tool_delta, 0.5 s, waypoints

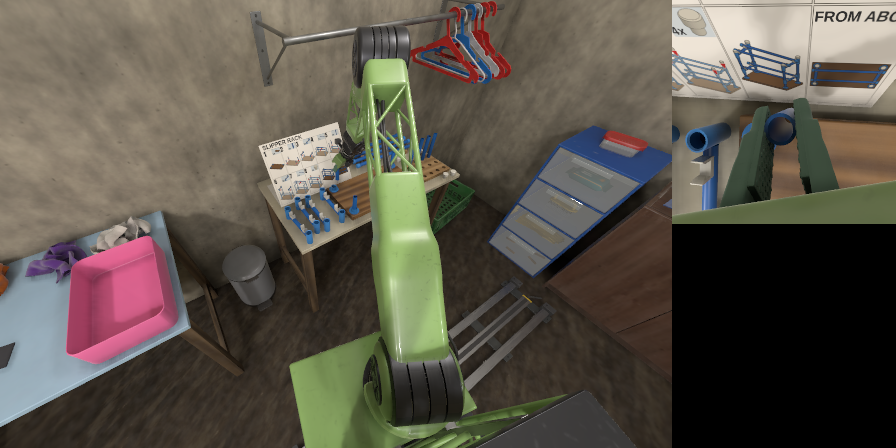R 0 780 1047, -35 88 31, 67 0 74, 18. Base. Camera 890, 0 75 66, 100 0 0

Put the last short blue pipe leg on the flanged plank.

R500489491500500500482 B500500500
